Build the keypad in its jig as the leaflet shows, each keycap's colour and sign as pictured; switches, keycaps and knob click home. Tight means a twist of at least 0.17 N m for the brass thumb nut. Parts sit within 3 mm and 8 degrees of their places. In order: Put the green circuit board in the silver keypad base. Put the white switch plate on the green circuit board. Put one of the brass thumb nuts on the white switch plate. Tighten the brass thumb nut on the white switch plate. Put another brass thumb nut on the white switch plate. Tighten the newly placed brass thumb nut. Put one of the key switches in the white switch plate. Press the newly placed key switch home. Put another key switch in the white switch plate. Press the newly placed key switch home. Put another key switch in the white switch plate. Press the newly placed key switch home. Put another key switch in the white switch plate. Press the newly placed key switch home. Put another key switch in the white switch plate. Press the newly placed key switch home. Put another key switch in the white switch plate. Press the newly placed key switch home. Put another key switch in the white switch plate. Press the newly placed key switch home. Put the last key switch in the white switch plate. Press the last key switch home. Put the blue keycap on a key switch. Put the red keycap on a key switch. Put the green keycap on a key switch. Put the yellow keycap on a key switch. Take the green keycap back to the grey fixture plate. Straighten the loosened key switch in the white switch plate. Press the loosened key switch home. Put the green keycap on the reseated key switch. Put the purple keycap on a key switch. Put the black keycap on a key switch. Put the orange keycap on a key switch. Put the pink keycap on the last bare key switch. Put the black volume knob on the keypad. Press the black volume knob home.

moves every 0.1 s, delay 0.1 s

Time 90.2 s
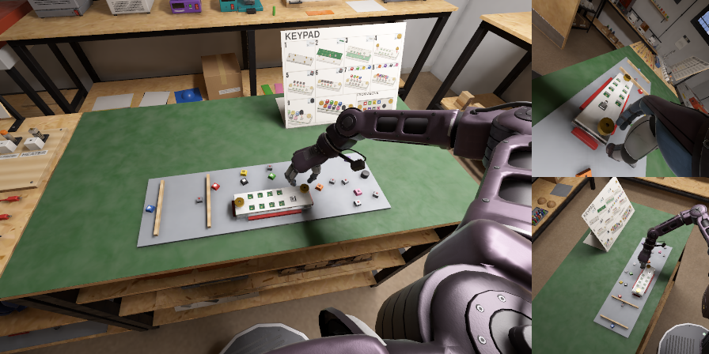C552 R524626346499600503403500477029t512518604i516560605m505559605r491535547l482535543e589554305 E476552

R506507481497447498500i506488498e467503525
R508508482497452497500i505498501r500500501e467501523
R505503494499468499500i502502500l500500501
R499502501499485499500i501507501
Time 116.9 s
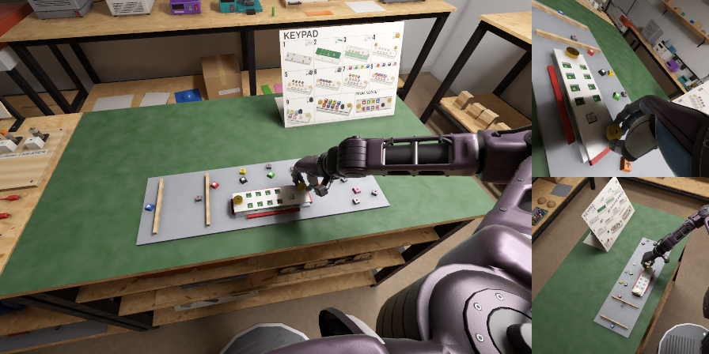C552 R525627344500600499437500578014t511525603i520554605m504549603r492536547l482535543e595555300 E476552

Rt512527487i498484494
Rt506527488m500493497
Rt503515495i499491497m500496498
Rt499500500i501500500m500499500
Rt500498500i500502500m500502500
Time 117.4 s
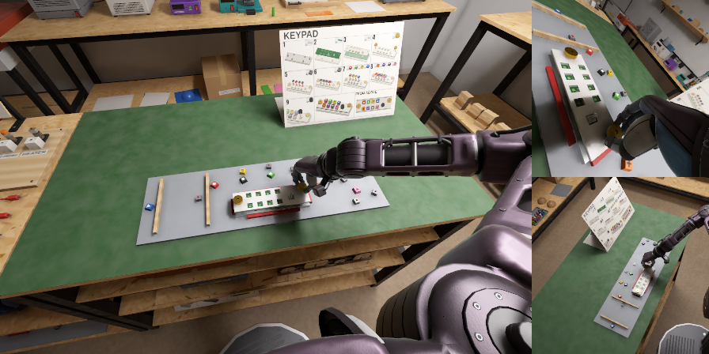C552 R524627344500600500438500579015t518524604i519555605m504550603r492536547l482535543e595555300 E476552

Rt501496500i500504500m500504500
Rt500494500i500507500m500509500r500500501l500500501
Rt497494501m501511501r500497503l500500503
Rt496497500i501503500m501510501r500498505l500499503
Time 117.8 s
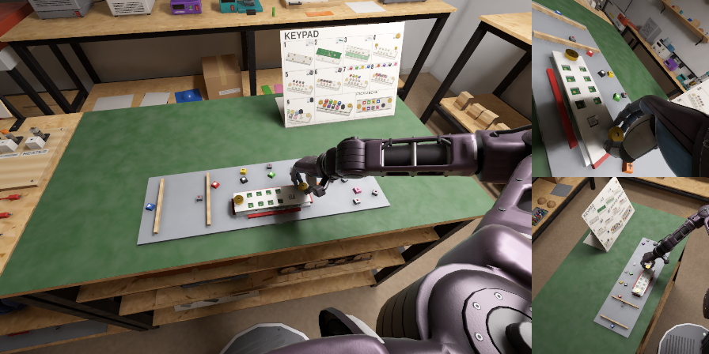C552 R524626343500600499438500579027t517519604i519560605m504556604r492536547l482535543e595555300 E476552

Rt496499500m501504501r500499503l501498505
Rt498501500r500500502l501498503
Rr500500502
R499497499m500499500l500500501
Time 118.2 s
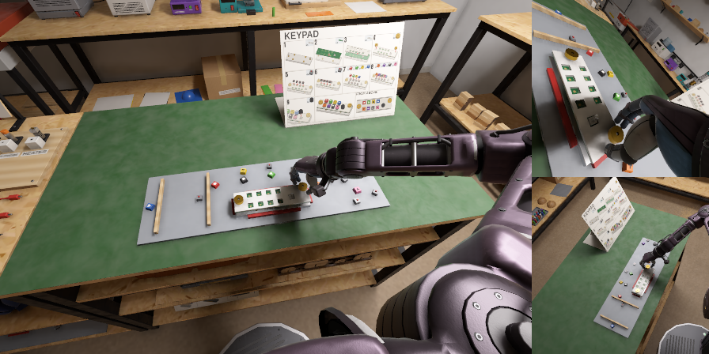C552 R524627343500600499438501579033t513517604i520562605m505562605r492534552l482533548e595555300 E476552

R499492499t499500500r500500502l500500502
R499488499r500500502
R499486499
R499489499r500500502
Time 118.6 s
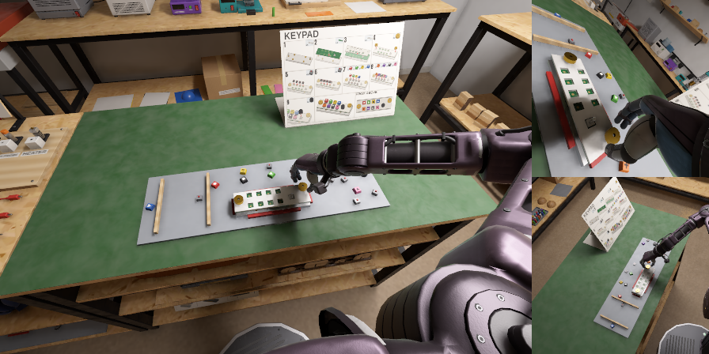C552 R524624343500600499438501579032t513517604i520562605m505562605r492534554l482533550e596555300 E476552

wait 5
R499500500
hold
hold
hold
